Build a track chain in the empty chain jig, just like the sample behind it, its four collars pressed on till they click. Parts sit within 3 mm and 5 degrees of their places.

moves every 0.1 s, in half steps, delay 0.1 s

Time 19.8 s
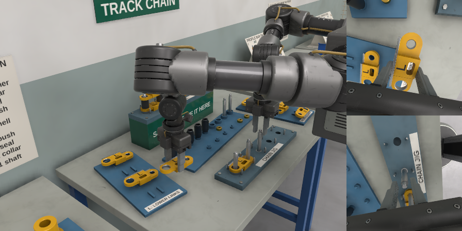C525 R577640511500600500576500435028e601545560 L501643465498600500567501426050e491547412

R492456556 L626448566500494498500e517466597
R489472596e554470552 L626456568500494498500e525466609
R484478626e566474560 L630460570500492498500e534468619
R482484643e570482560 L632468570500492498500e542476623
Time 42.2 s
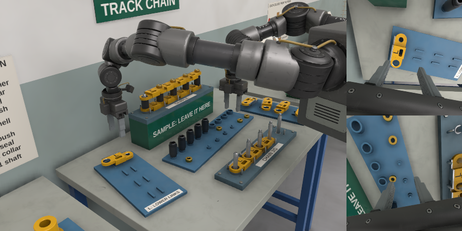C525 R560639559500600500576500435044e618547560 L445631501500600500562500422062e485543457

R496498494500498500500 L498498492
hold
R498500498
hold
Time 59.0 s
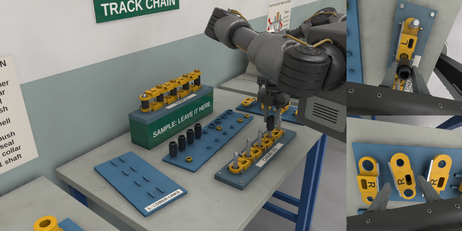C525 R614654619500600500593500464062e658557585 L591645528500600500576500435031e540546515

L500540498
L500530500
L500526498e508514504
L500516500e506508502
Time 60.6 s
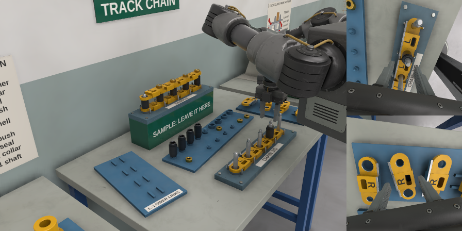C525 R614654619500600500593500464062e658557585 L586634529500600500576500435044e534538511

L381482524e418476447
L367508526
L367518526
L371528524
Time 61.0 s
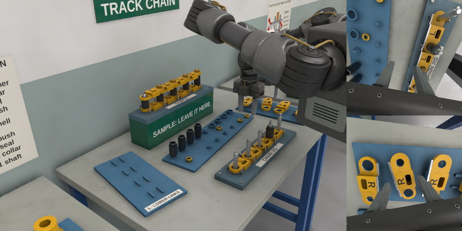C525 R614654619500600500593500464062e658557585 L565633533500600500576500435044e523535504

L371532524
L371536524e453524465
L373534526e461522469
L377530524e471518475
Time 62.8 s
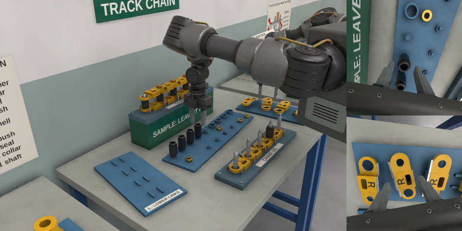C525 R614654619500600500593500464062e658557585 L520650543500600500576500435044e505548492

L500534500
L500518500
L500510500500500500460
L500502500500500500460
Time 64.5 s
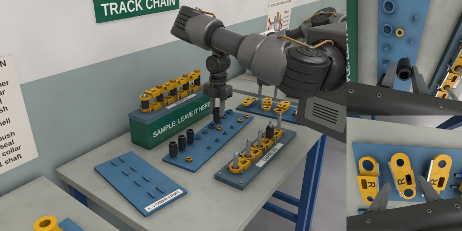C525 R614654619500600500593500464062e658557585 L547635544500600500576500435031e517537500

L646462505e584476553
L646468503e590484551
L646474505e598488551
L646482503e603494547
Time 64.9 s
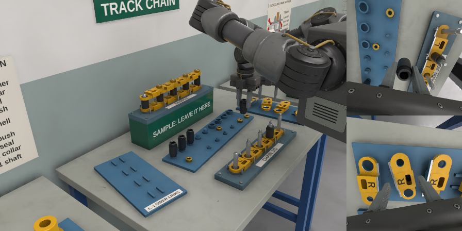C525 R614654619500600500593500464062e658557585 L574628544500600500576500435031e534533510

L642492504e609504545
L630502502e603510537
L600508503e583510527
L566510500
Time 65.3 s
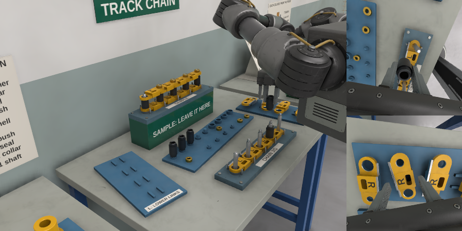C525 R614654619500600500593500464062e658557585 L600628545500600500576500435031e553535517

L530506501
hold
hold
hold
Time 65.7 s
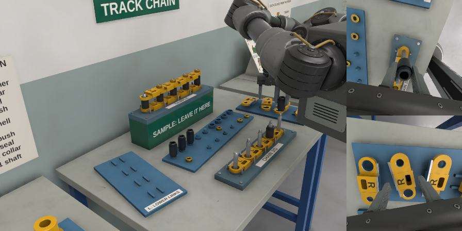C525 R614654619500600500593500464062e658557585 L606629545500600500576500435031e556536518

hold
L500510500
L500522500
L498530500
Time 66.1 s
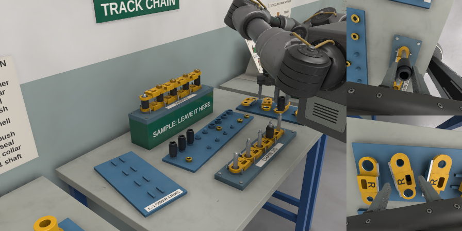C525 R614654619500600500593500464062e658557585 L606630545500600500576500435031e557537519

L498530500
L498526500
L500522500502500500500
L502526498
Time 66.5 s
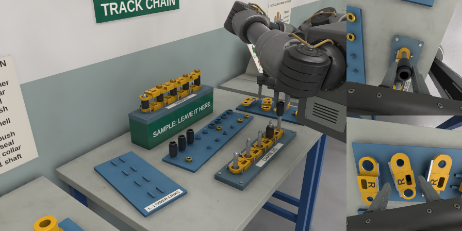C525 R614654619500600500593500464062e658557585 L606636545500600500576500435031e557541519

L500534498
L500546498
R500502500 L500552500
R498514498500498502500 L500550500
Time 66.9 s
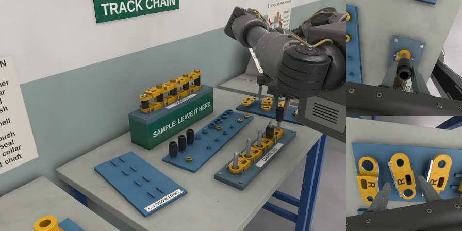C525 R614654619500600500593500464062e658557585 L606643545500600501576500435031e557547520

R498526496 L500542498
R498536496 L500532498
R498534498 L500524500
R498526498 L500516500
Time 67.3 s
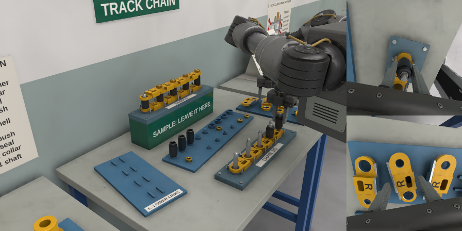C525 R613659618500600500594500465062e657561585 L606651545500600501576500435031e558553521

R500512500502500500460 L500510500500500500513
R500504500502500500460
R500500500500500500460
R500500500500500500460
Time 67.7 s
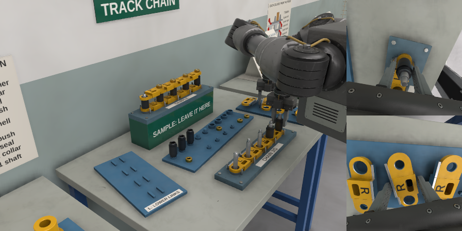C525 R613662618500600501594501465052e657562585 L606653545500600500576500435044e558554521

R500500500500500500490 L500496500
R500500500500500500490 L498482498e498482498
R500496500500500500490 L498464500e496468498
R500482500 L494434500e490448494
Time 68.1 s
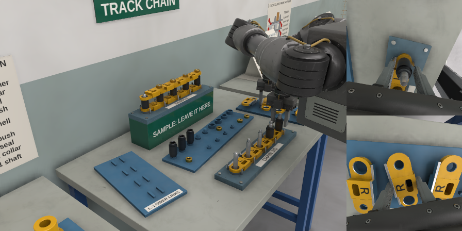C525 R613662618500600501594501465050e657562585 L606651545500600501576500435044e558551521

R498462496 L484412498e474430487
R497428480500502500500 L450414488
R491394458500506502500 L415428481
R484388425500508500500 L383458476
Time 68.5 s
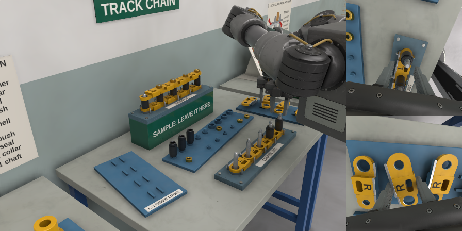C525 R613654617499600500593501464050e661554586 L600636545500600501576501435044e549539517

R479402397500512500500 L365480476
R476426375498514500500 L359500478e388490446
R476440365498516500500 L357510478e392494441
R476456359498516500500e486468492 L359518476e402502439
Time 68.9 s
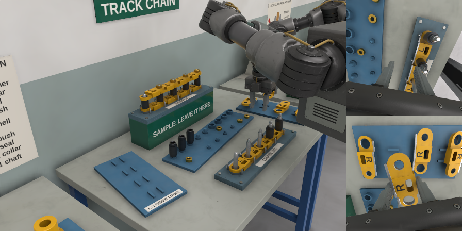C525 R609637597499600501590501457050e666544586 L575633541500600501576500435044e527536507

R476464357498516498500e466460485 L361520476e408508435
R475474353498518498500e453464481 L359524476e414512433
R473480351498518500500e441476476 L359526476e422514434
R473492351498518500500e431492474 L359528476
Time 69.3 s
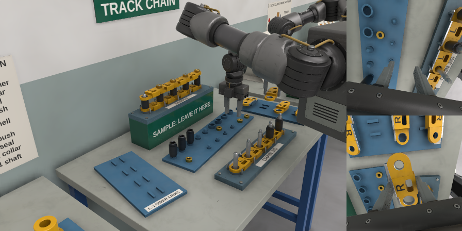C525 R605631571500600500585500447050e658538583 L548637537500600501576500435044e510538495

R474500355498516500500e421502470 L363528478
R478510363498516500500e415512465 L367526478498500502500
R482518383498514500500e421522466 L379522478
R488526420e441522472 L406516485
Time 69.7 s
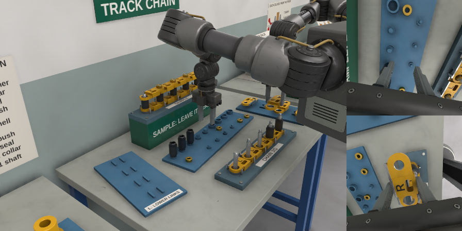C525 R600632545500600500578500438050e643539577 L522642532500600500576500435044e499541484

R493528458498504500500 L438508490
R498518486 L470502497
hold
hold
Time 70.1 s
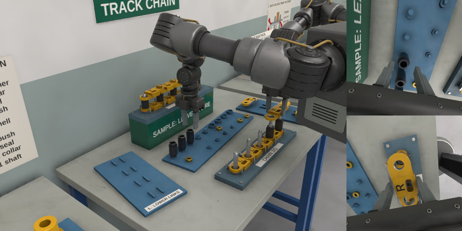C525 R598637537500600499576500435050e639543575 L511644531500600499576500435044e497542480

L502500498
hold
hold
L500508498
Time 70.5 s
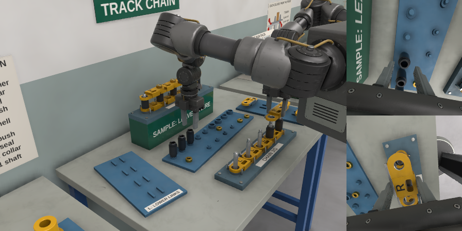C525 R598637537500600499576500435050e639543575 L511644531500600500576500435044e497542480

L502520498502500500500
L500538498
R500498500 L500548498
R500508500 L500546500
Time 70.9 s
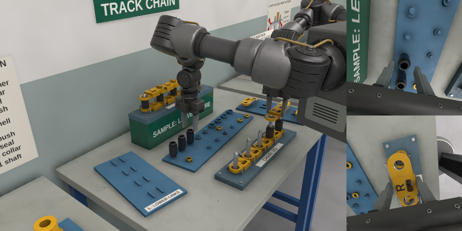C525 R599637537500600499576500435050e639543575 L511649530500600500576500435044e497547481

R500518500502500500500 L500534500
R500528498 L502520500
R500530498 L502510500500500500460
R502526498 L500502500500500500460
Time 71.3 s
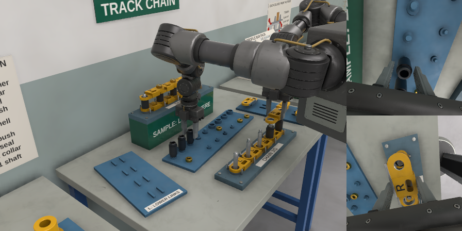C525 R598641537500600500576500435050e637547575 L511655530500600500576500435044e497550482

R500518500 L500500500500500500460
R502514500 L500498498500500500468
R500512498
R500510498
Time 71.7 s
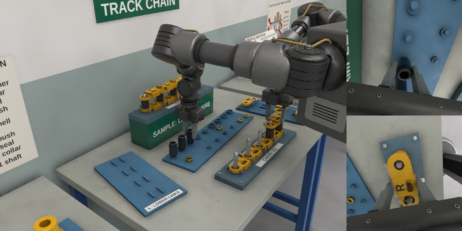C525 R599646537500600500576500436050e637550575 L511655530500600500576500435031e497550482

R500508498500500500512 L500496500
L500482500
L502466500
L512450496
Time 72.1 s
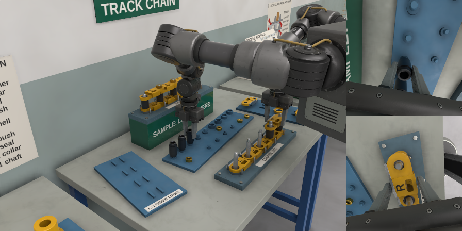C525 R598647537500600500576500436062e637551575 L511655530500600500576500435031e497550482

R502498500 L528442491e502458494
R502484500 L561434482e506450496
R500470500 L591430475e512448502
R498454506 L615432468e520450511
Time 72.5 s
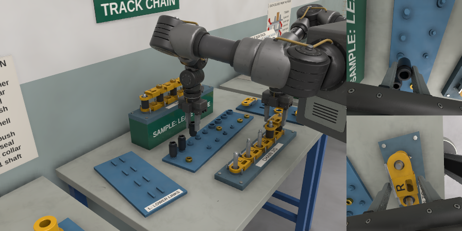C525 R598646537500600500576500436062e637549575 L518643528500600500576500435031e497540480

R495446522 L623436464e527454521
R486446554 L629444462e539458533
R473452587500500500476 L633452460e549462544
R464470613 L635464460e558468554
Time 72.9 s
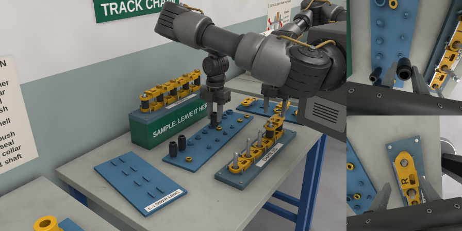C525 R597636543500600500576500436062e642541577 L541631521499600501576501435031e504532485

R462488625 L637472460e572474564
R460514627 L633486462e580486571
R462536623 L621498464e586496571
R464560615 L593508471e570502556
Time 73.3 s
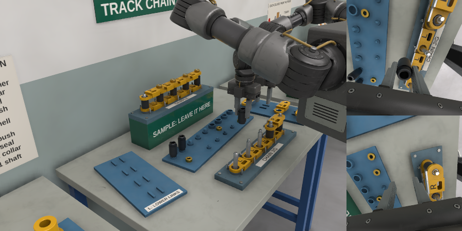C525 R589635566500600499576499436038e644542578 L566627514499600500576501435031e518528498

R467578603 L561510482
R471590587 L530508491
R476592569
R485574548
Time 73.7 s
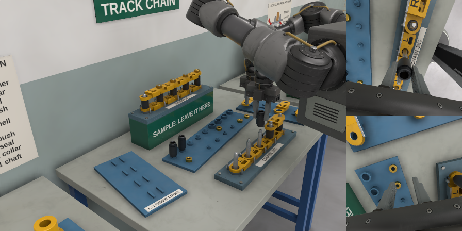C525 R584649585500600499576499435038e637554576 L577629511500600500576500435031e525529503

R491552528
R496526510
R500512502
hold
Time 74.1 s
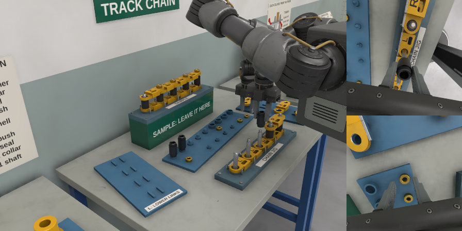C525 R582658590500600500576500436038e634560574 L577629511500600500576500435031e525529503

hold
L500498500
L500504500
L502516500
L500528500
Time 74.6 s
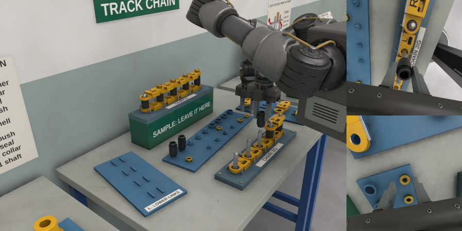C525 R582658590500600500576500436038e635560574 L577629511500600500576500435031e525530504

L500530500
R500506500 L500528500
R500516498 L500524500
R500524496 L500524500
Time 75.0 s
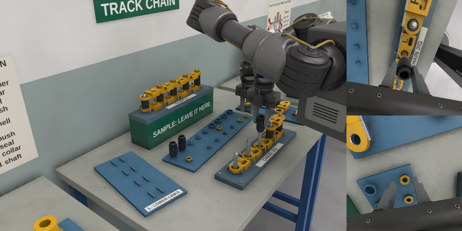C525 R582658590500600500576500436038e635560574 L577635511500600500576500435031e525534505

R500528498 L500530500
R500524498 L500540498
R500516500 L500550498
R502508500500500500462 L502552500
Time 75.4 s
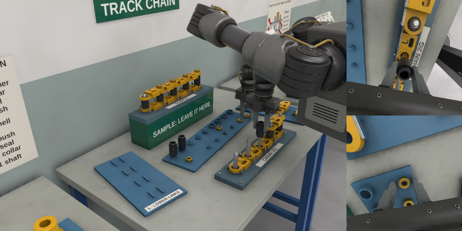C525 R582664590500600500576500435038e634564573 L577642511500600500576500435031e525543507

R502502500 L502546500
L500534500
L500528500
L500522498
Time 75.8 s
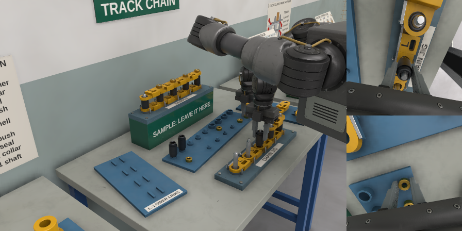C525 R582664590500600500576500435024e634565573 L577650511500600500576500435031e525550508

L500512500
R500492500 L500506500500500500513e504500502
R500480500
R504460490
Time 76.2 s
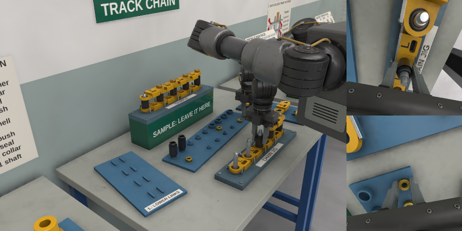C525 R582663590500600500576500435024e634563574 L577653511500600500576500435033e525551509

R513440474e525446517
R526426451e541432525 L500490498
R540422427e549428526 L500474498
R551426410e551442524 L500446500
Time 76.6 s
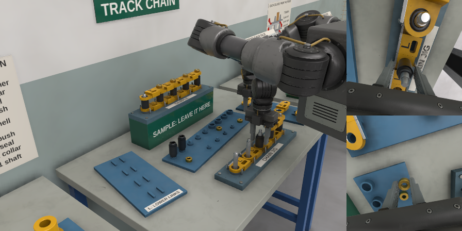C525 R585652584500600500576501435024e641552578 L577652511500600500576500435044e525550508

R553428402e545446517 L498412506
R555438398 L485402524500504500500
R557446394 L464414549500510500500
R555456394 L444444578500514500500
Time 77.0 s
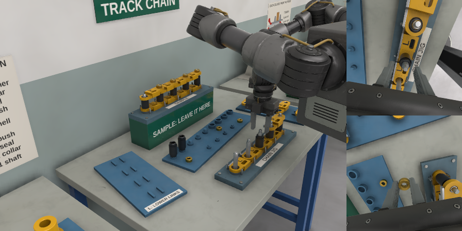C525 R595640565499600501576501435024e649543581 L575637513500600500575500434044e522535504

R553466402 L427476600500518500500e471480473
R545480417 L418502614500520500500e486502490
R532490441 L416518619500522500500e496514502
R517496465 L418526618500522500500e510524514
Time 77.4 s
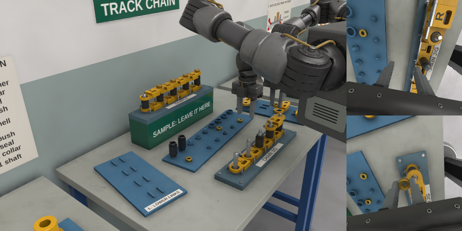C525 R604634549499600501576501436024e650540581 L564632530500600500568500427044e519533500

R508498484 L418530618500522500500e521530525
L420528614502520502500e533528531
L423524610502520502500e543532537
L435518592502516502500e545530535
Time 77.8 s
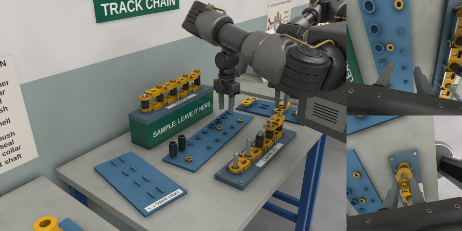C525 R606633545500600500576500436024e649540580 L546637554501600499556499417044e524539506

L454508567502512502500e537522527
L475502539e525512517
hold
hold
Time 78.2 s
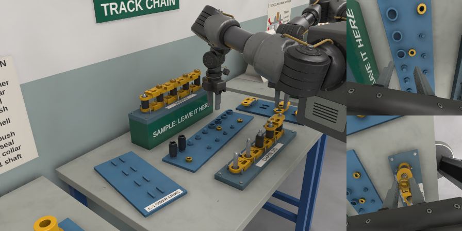C525 R606633545500600500576500436024e649540580 L538639566500600499550499413044e529542510

hold
hold
R500512500
R500524500
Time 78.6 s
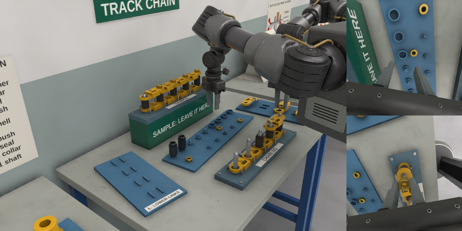C525 R606633545500600500576500436024e649540580 L538639566500600500550500413044e530542510

R500534500502500498500
R500534500
R500530500
R500522500
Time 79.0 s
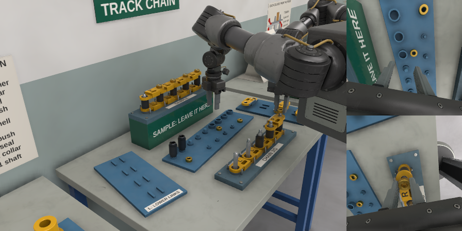C525 R606639545501600501576500435024e647545580 L538639566500600500550500413044e530542510

R502514498e500506502 L500500500
R502508498500500500510e498500500
R500502500500500500509
hold
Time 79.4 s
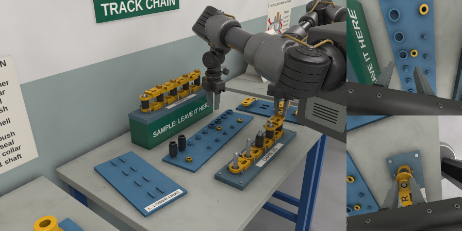C525 R606642545501600501576500435026e647546580 L538639566500600500550500413044e530542510

hold
R500498500
R500488498
R500476498
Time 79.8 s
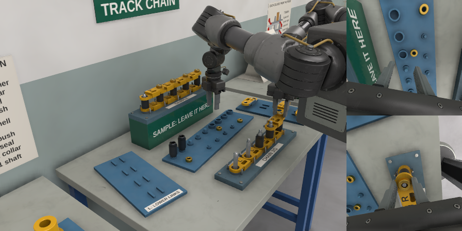C525 R606642545501600501576500435033e647546580 L538639566500600500550500413044e530542510

R500476498
R500484500500500500480
R500490500
R500492502
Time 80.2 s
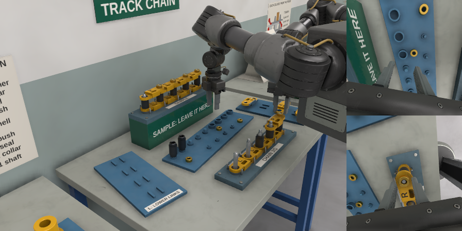C525 R606638545501600501576500435023e647543580 L538639566500600500550500413044e530542510

R500498500
R500506500
R500512498
R500518500
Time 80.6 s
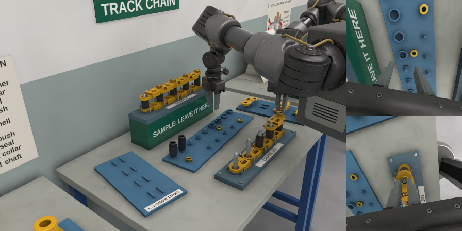C525 R606638545501600501576500435013e647544580 L538639566500600500550500413044e530542510

R500520500
R500520500
R502524500
R502526500
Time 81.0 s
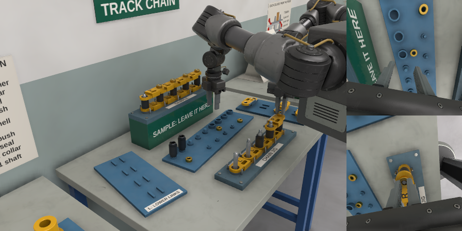C525 R606640545501600501576500435013e647545580 L538639566500600500550500413044e530542510

hold
hold
R502510500
R502496502
R506482512500502500500
